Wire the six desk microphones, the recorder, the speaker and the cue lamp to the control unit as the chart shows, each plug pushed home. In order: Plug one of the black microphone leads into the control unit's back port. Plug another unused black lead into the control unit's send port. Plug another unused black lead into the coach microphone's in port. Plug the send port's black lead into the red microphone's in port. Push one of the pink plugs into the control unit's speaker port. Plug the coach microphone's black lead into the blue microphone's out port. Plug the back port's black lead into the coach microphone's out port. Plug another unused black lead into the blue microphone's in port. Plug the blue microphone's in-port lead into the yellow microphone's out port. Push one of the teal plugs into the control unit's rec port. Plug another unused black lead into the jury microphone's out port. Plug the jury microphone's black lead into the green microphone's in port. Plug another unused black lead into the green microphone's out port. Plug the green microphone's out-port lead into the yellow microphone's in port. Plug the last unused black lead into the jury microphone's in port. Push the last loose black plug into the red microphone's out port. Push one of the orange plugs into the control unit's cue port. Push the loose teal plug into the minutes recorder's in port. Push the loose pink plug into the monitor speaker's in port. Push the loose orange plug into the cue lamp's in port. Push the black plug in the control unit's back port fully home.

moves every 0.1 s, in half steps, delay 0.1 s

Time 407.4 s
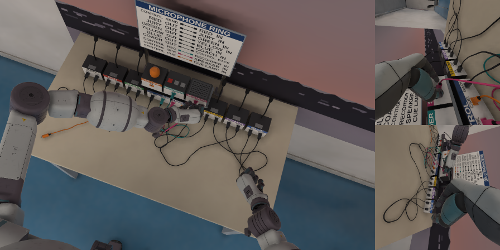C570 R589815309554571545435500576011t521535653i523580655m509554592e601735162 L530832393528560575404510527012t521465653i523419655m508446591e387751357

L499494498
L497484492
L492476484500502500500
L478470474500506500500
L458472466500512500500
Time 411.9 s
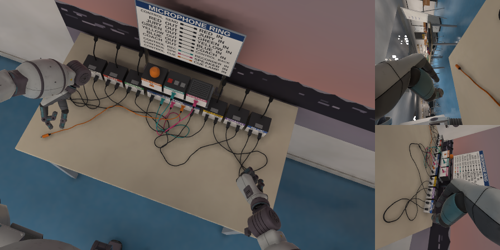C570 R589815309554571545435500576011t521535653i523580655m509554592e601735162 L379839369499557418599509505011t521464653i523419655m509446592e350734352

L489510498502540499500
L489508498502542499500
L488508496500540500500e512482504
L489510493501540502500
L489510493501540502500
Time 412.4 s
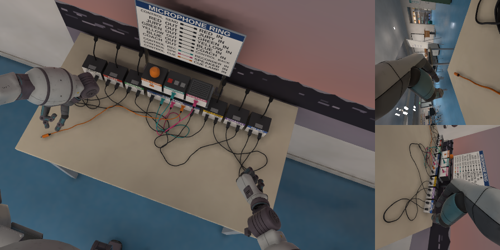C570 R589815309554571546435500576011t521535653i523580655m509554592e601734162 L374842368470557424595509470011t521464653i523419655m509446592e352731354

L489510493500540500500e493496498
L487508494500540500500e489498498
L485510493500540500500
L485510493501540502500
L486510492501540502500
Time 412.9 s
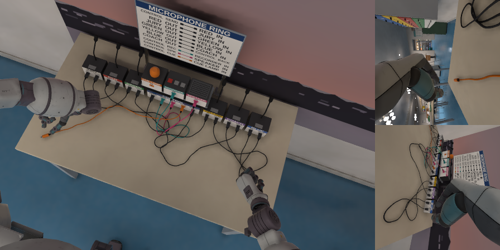C570 R589815309554571546435500576011t521535653i523580655m509554592e601735162 L369844368445557439578509438011t521464653i523419655m509446592e351729353

L486510492500540500500
L486512492502538499500
L486522492500536500500
L484536491500534500500e490518495
L485546493500532500500e478538491
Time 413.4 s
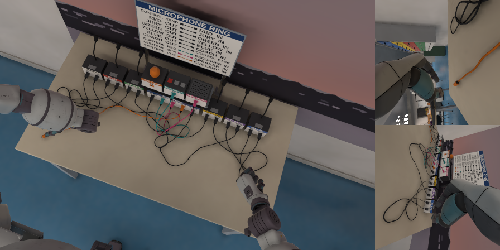C570 R589815309554571545435500576011t521535653i523580655m509554592e601735162 L365849367428557461553509416011t521464653i523419655m509446592e350729353

L486550492500528500500e472548489
L487544494500520500500e477544489
L492532496502514499500e484530491
L496516500502508499500
L497510497
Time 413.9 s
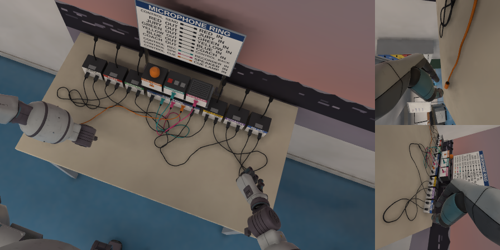C570 R589815309554571546435500576011t521535653i523580655m509554592e601735162 L362858366422557474538509408011t521464653i523419655m509446592e346738351

hold
L500500500
hold
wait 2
L500504500
L502508499
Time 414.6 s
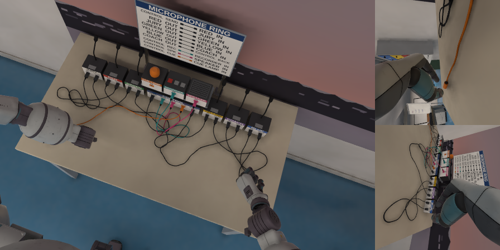C570 R589815309554571545435500576011t521535653i523580655m509554592e601735162 L362859366422557474538509408011t521464653i523419655m509446592e346738351

L502510499
L502512499502498499500
L500512500
L500512500
L500510500
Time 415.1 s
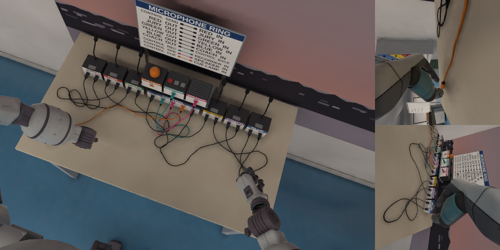C570 R589815309554571545435500576011t521535653i523580655m509554592e601735162 L362862366422557474539510408011t521464653i523419655m509446592e347740351

L500510500
L500508500
L500508500
L500506500
L500506500
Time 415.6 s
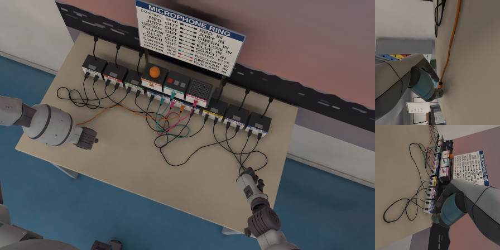C570 R589815309554571545435500576011t521535653i523580655m509554592e601735162 L362864366422557474538510408011t521464653i523419655m509446592e348742351

L500506500
L500500500
Lt503501500
hold
hold
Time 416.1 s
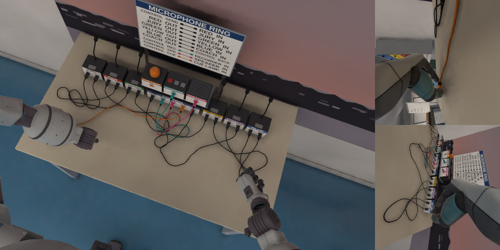C570 R589815309554571545435500576011t521535653i523580655m509554592e601735162 L363864366422557474538510408011t520464653i523419655m509446592e348742351

Lt502500500
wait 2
L500504500t502500500
L498508501t503500500e489514493
L497510499e487516494
L497508499
Lt505501501
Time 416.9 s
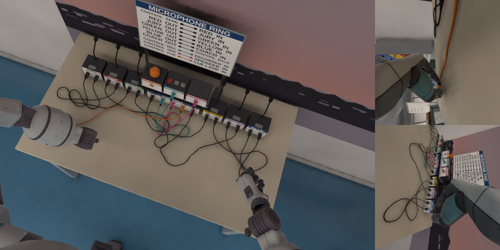C570 R589815309554571545435500576011t521535653i523580655m509554592e601735162 L363865366422557473539510408010t518463652i523419655m509446592e347744351

Lt507502502
Lt506502501i500502500
Lt504498501i500505500
Lt504495500i501506500
Li501506500
Lt504494500i501507500
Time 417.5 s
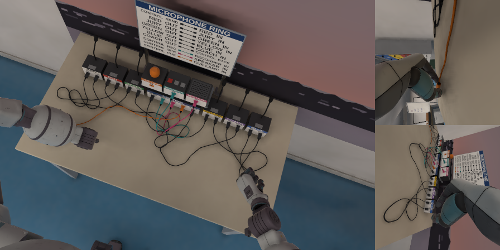C570 R589815309554571545435500576011t521535653i523580655m509554592e601735162 L363865366422557473539510408007t518461653i523423656m509446592e347744351

Li501508499
Lt503495500i501509499
Lt503494500i501510499
Lt503498499i501506498
Lt503495498i501509497m500500499
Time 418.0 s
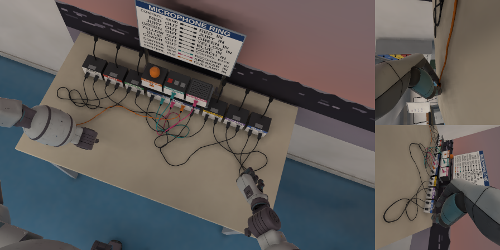C570 R589815309554571545435500576011t521535653i523580655m509554592e601735162 L363865366422557474538510408000t518457654i524428657m509446592e347744351

Lt504491497i502512495m500500496
Lt503490497i502514495
Lt503491498m500500496
Lm500500496
Lm500500496
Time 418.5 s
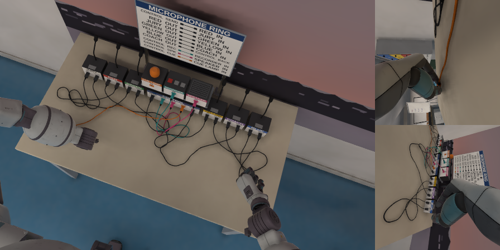C570 R589815309554571545435500576011t521535653i523580655m509554592e601735162 L362865366422557474538511408000t519456653i524427656m509446587e347744351

hold
Lm500500496
hold
L499500498497498499500t503486496i503520494m500500497
L498492501497496499500t504484495i504522492m500499497
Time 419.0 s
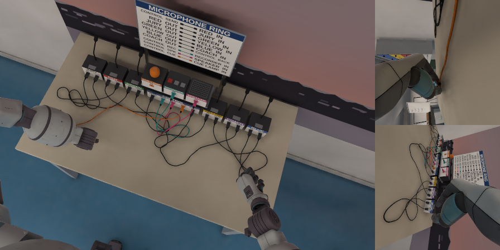C570 R589815309554571546435500576011t521535653i523580655m509554592e601735162 L363865366422557474538511408000t519456653i524427656m509446582e347744351

L499482503499490498500t503483494
L500472504499482498500t503485495i503516494m500499498
L500474504499474498500t502491498i501510497
L502480506500466500500i501509497
L503488508498462501500
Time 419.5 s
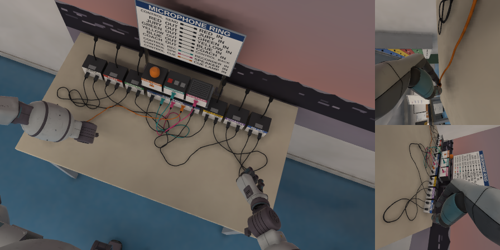C570 R589815309554571546435500576011t521535653i523580655m509554592e601735162 L362859366428558462552510415000t519457653i524429656m509444578e344742350

L503494509498462501500
L502494510498460501500
L503494508500460500500
L501494508500460500500
L500496506498462501500
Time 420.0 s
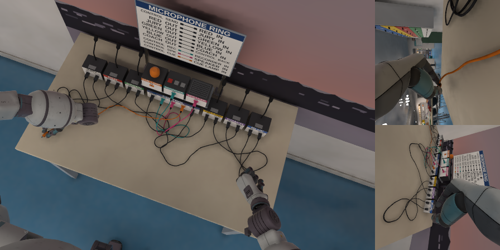C570 R589815309554571546435500576011t521535653i523580655m509554592e601735162 L364857367445557439578509439000t519457653i524429655m509444578e345745350

L500494506498462501500
L500494506500460500500
L500496506500460500500
L500496504500460500500
L500494504498460501500
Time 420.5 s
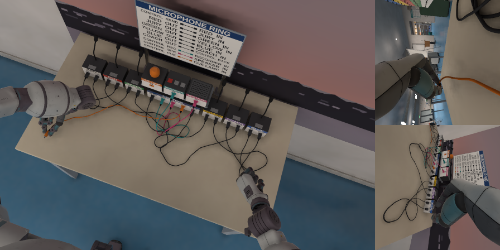C570 R589815309554571546435500576011t521535653i523580655m509554592e601735162 L365856368470557423595510470000t519457653i524429655m509444578e344748349

L498494505498460501500e502502499
L500494504499460498500
L500494504500462500500t502490497e500496500
L498496501500462500500e497498499
L499494503500460500500t503488496i502511496
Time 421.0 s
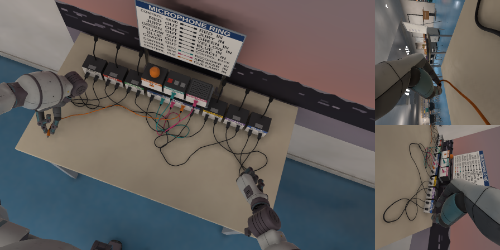C570 R589815309554571545435500576011t521535653i523580655m509554592e601735162 L366854369498556417599510505000t519457653i524429655m509444578e344749348

L498492501500460500500t503486496i502513496e490500495
L498494501497460499500t503488497i502511497e487500494
L499494503499460498500t502490497i501509497
L498496501500460500500t502488497i501512496
L500494500500460500500t503486496i502513495
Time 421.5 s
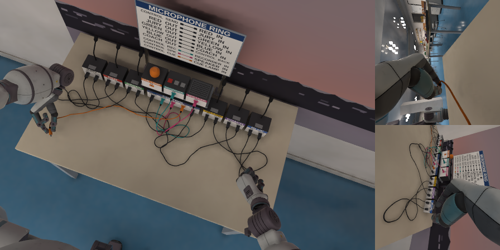C570 R589815309554571545435500576011t521535653i523580655m509554592e601735162 L368853369527556422591510539000t519457653i525429656m509444578e339749346

L497494499500460500500t503484495i502515495
L499496496497460499500t504482494i503516494
L499494498499460498500t504481494i503518494
L501494497499460498500t504481494i503519493e463496480
L499494498500460500500
